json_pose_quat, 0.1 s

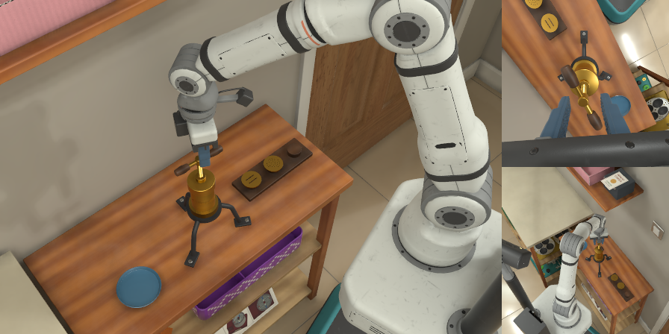R 517 146 303, 0 0 -100, -74 67 0, 38. Base. Camera 55 685 1221, 32 -49 -81, -84 -55 1
{"arm": {"position": [0.517, 0.146, 0.303], "rotation": [0.001, -0.406, 0.914, 0.000], "gripper": 0.038}, "base": [0.000, 0.000, 0.000]}

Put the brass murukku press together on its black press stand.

{"arm": {"position": [0.483, 0.134, 0.325], "rotation": [0.001, -0.407, 0.914, 0.000], "gripper": 0.078}}
